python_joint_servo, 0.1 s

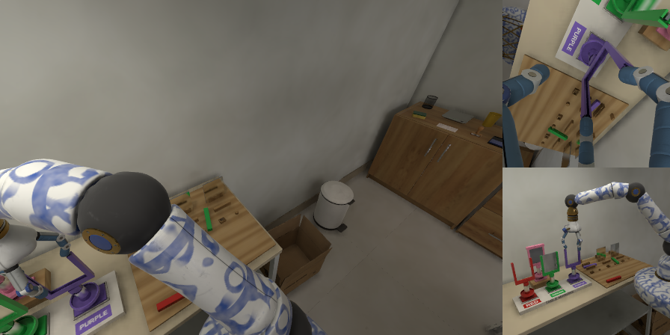R joints -34 32 12 70 -8 77 47, 465 355 1126, 3 0 -100, 100 -1 3, 85, tips 0 -54 147, 42 25 146, -42 24 146. Torso joints 584. Base. Camera 9 101 1618, 62 -45 -65, -59 -81 0
arm.servo_j([-0.598, 0.564, 0.211, 1.228, -0.134, 1.339, 0.813])
arm.gripper.move(0.085)
arm.move_thumb(0.000, -0.054, 0.147)
arm.move_index(0.042, 0.025, 0.146)
arm.move_middle(-0.042, 0.024, 0.146)
torso.move(0.584)
base.move(0.000, 0.000, 0.000)

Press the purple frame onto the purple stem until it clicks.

arm.servo_j([-0.591, 0.572, 0.214, 1.216, -0.124, 1.352, 0.807])
arm.gripper.move(0.091)
arm.move_thumb(0.000, -0.053, 0.147)
arm.move_index(0.046, 0.027, 0.147)
arm.move_middle(-0.047, 0.027, 0.147)
